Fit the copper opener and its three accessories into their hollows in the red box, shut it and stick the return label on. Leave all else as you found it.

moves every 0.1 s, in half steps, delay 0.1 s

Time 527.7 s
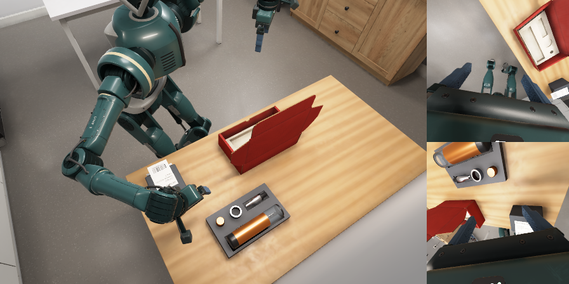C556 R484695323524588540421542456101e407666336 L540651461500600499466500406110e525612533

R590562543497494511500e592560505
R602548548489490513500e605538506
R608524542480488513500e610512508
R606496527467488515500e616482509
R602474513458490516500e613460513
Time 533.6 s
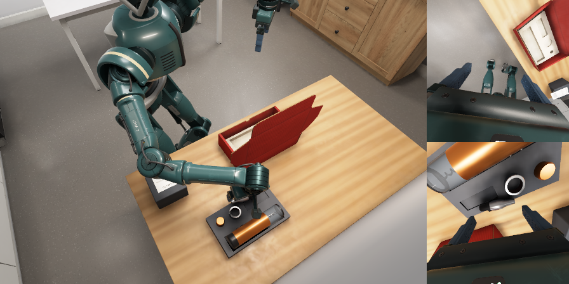C556 R523716338493598520406500466101e452671343 L540651461500600499466500406110e525612533

hold
R502510499
R502524499
R502534499
R500538500
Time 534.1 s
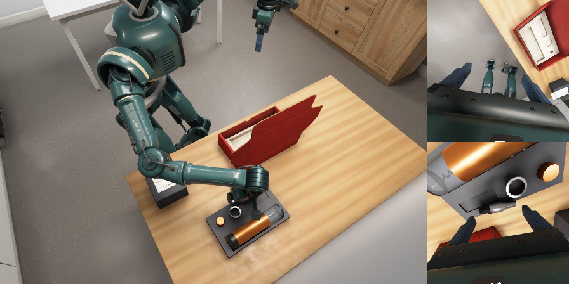C556 R523720338493598520406500466101e453673343 L540651461500600499466500406110e525612533

R500534500
R500530500
R500518500
hold
hold
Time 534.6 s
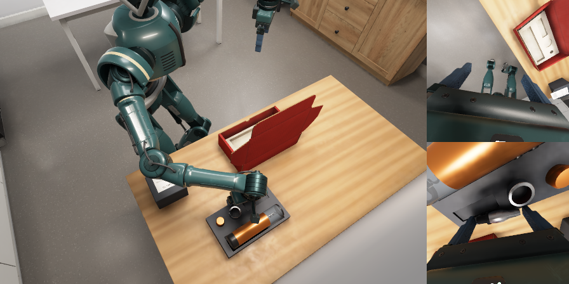C556 R523726338493598520406500466101e453675344 L540651461500600499466500406110e525612533

hold
hold
R502500499500500500478
hold
R500500500
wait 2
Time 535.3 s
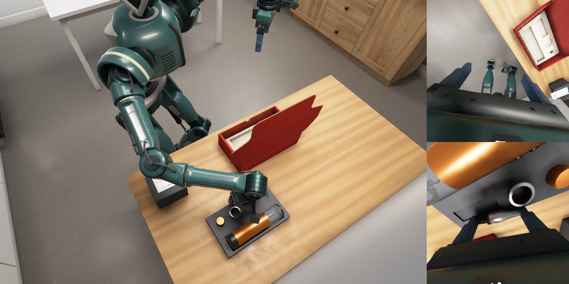C556 R523726338493598520406500466089e453675344 L540651461500600499466500406110e525612533

hold
R497484499
R491460496
R466440490503502501500
R428436486504504502500
R399444496501500502500
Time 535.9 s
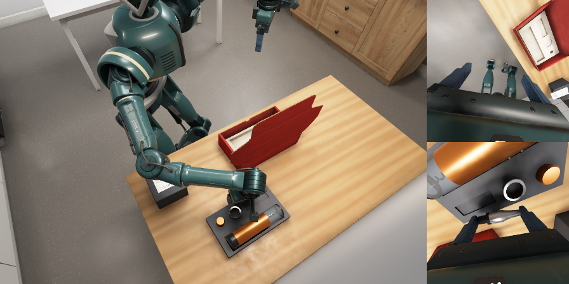C556 R520719337493598520406500467089e450672342 L541651461500600499466500406110e525612533

R386458521493496497500
R392470550484492493500
R407478578476488491500
R438482599475486490500
R484484608477486489500
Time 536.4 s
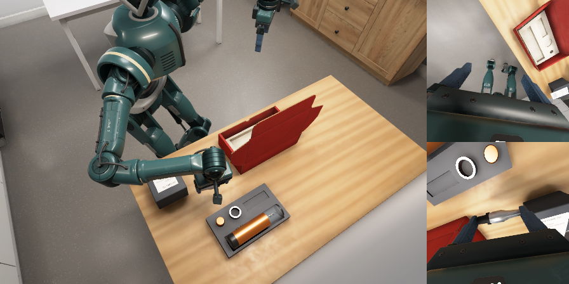C556 R491708348498600506408501461089e417662334 L540651461500600499466500406110e525612533

R532484609480488491500
R573486603486492492500
R595488594490494495500e640522522
R607492587491494494500e643482530
R614496578491494494500e633468538
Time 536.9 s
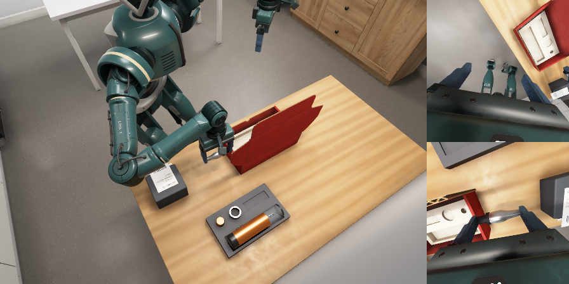C556 R502705372505600492411501454089e438669337 L540651461500600500466500406110e525612533

R617504572492496495500e626478552
R620512565492496495500e617488565
R621518560494496494500e602498571
R622524554495496496500
R625532548
